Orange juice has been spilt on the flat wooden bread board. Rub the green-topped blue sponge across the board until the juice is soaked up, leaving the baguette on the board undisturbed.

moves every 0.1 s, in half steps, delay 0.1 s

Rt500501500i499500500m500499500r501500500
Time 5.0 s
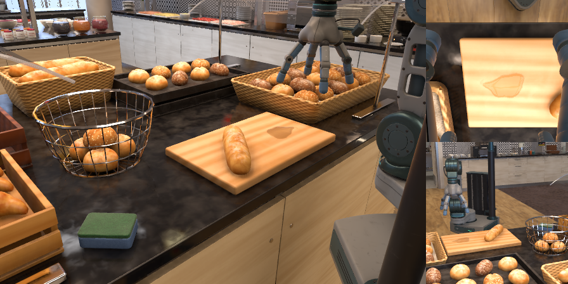C525 R574559483500600500400500503160t500407658i593500658m500593658r407500658e608506421

R488502490t500512500i488500500m500488500r512500500
R468508472502500502500
R445512451t500511499i489500499m500489499r511500499
R429514437502500502500t500510499i490500499m500490499r510500499e504500480
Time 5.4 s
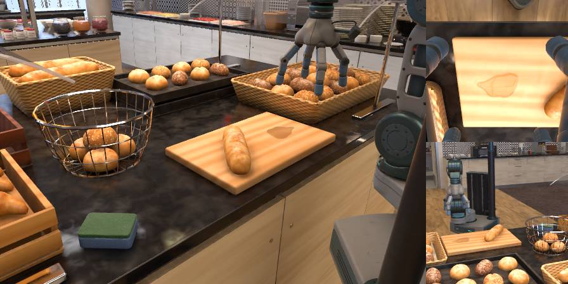C525 R567561477499600501400499503144t500419658i582500658m500582658r418500658e607506417

R421518431502500502500t500511500i489500500m500489500r511500500e508500486
R423518427502500504500t500513500i488500500m500488500r512500500
R419516425502498504500t500511500i488500500m500488500r512500500
R417516427502498506500t500505501i492500501m500492501r508500501
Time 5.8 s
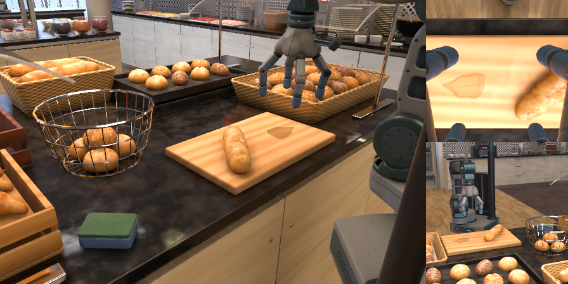C525 R548565460497600503400497503113t500435657i567500658m500567658r433500658e607506414

R419518429502500506500t500517499i473500498m500473498r527500498
R419518427500500506500t500505500i493500500m500493500r507500500
R419518427t500515498i478500497m500478497r522500497
R419518429500498506500t500492500i511500500m500511500r489500500
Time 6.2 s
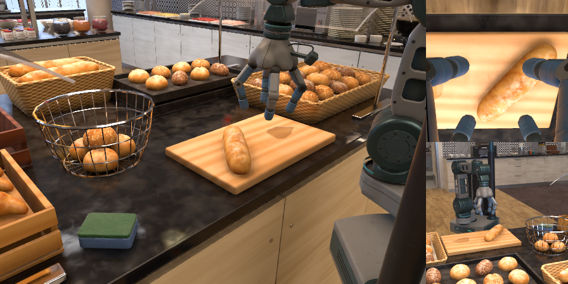C525 R533569447494600504400494503089t500445657i552500657m500552657r448500657e601506412

R419518429500500506500
R421518429498500506500
R419518429498498506500
R421518429498498506500
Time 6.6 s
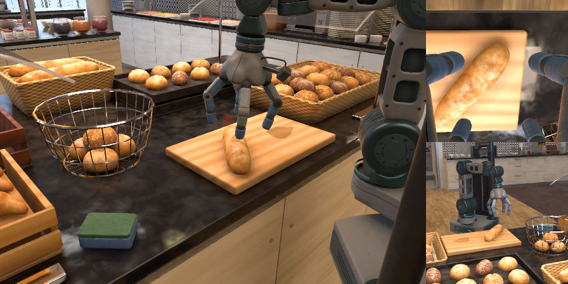C525 R515573432491600504400491503107t500437657i562500657m500562657r438500657e591506411

R421518429498500506500
R419518429498500508500
R419518429
R419518429498498506500
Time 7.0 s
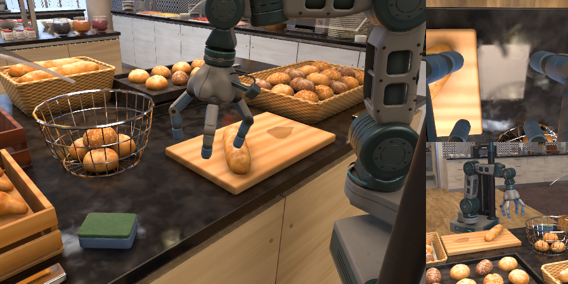C525 R495577414487599502401487503108t500437657i563500657m500563657r437500657e578507407

R421520429496498506500
R421518431496500508500
R421518431
R421520429498500506500
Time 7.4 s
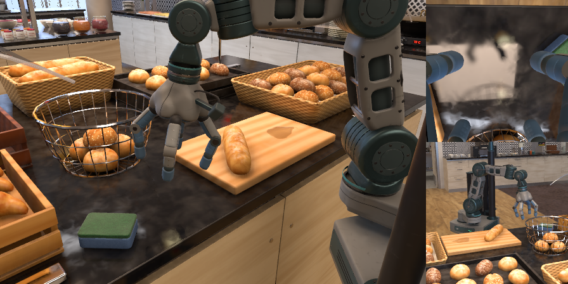C525 R480581401484599500401484503108t500436657i563500657m500563657r437500657e563509402

R423524433496498506500
R429526439
R441530447498500504500
R454532459498500504500
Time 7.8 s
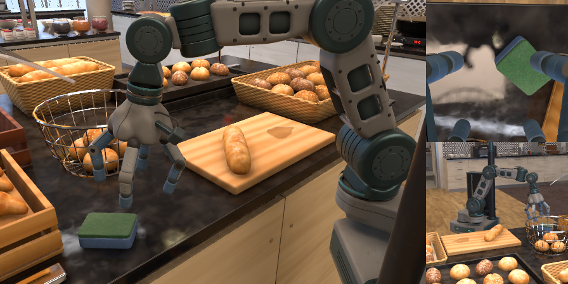C525 R465586387482598498402482503108t500436657i563500657m500563657r437500657e549514395

R474524478
R490510492498500502500
hold
hold
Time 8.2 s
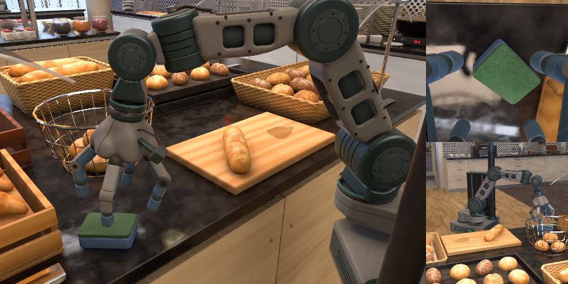C525 R462590384481598497402481503108t500436657i563500657m500563657r437500657e545516394

hold
hold
R488524494494498498500
R476550488488498496500
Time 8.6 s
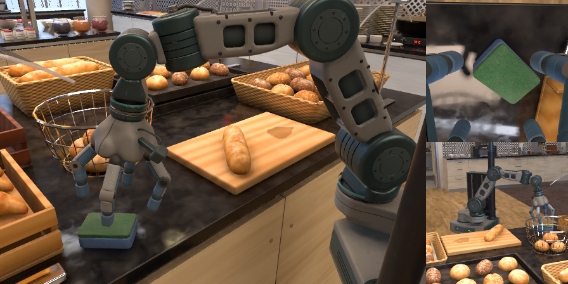C525 R461591383481598496402481503108t500436657i563500657m500563657r437500657e544517394

R476562488486498496500
R484556490486500496500
R492538494
R494522496
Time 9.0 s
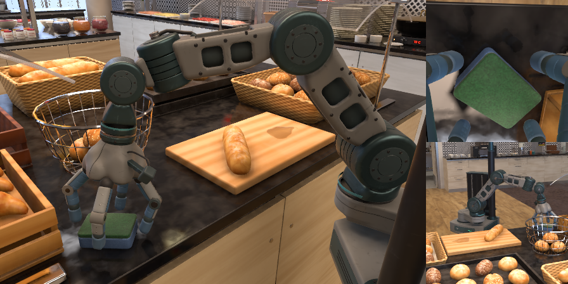C525 R457603381484598487401485504108t500436657i563500657m500563657r437500657e537522396

R498508498
hold
R500504500
hold
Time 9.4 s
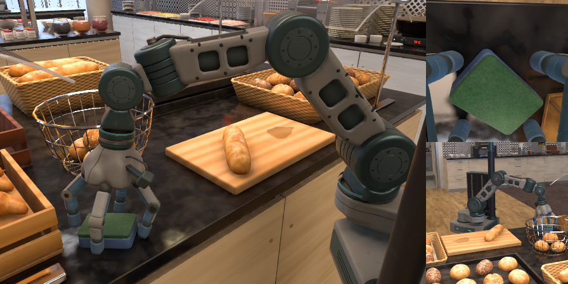C525 R457603381485598487401485504108t500436657i563500657m500563657r437500657e536523396

Rt500507500i494500500m500494500r506500500
Rt500513500i488500500m500488500r512500500
Ri488500500m500488500r512500500
Rt500512500i488500500m500488500r512500500
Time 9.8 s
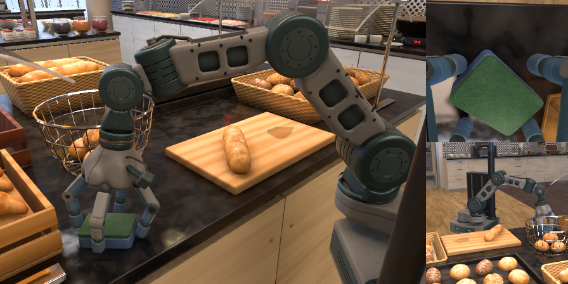C525 R457603381485598487401485504090t500446657i554500658m500555658r446500658e536523396

Rt500512500i488500500m500488500r512500500
Rt500512500i488500500m500488500r512500500
Rt500508500i488500500m500487500r512500500
Rt500497500i488500500m500500499r512500500
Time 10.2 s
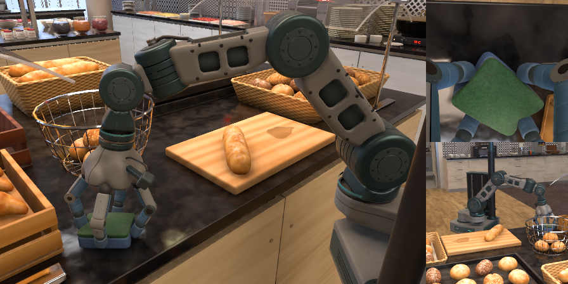C525 R457604381484598487401485504075t500454658i542500658m500548658r459500658e536523396

Rt500500499m500498499
Rt500506499i495500498m500492498r504500498
R502500500t500509499i495500497m500488498r504500497
R502490502
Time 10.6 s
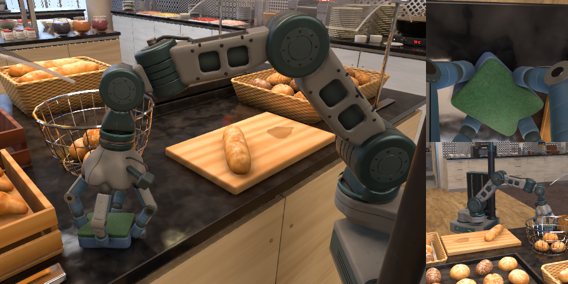C525 R457604381484598487401484504074t500454657i538500658m500548658r463500657e537523396

R506474504502500502500
R514450512510500504500
R524434518514500506500
R528436522512500506500
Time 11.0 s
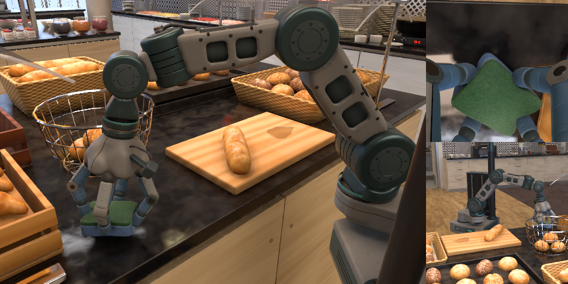C525 R460592384480598494402481503071t500456657i537500657m500546658r464500656e542518395

R530446526508502502500
R530452526506502500500
R530454526506500500500
R532454528504500500500
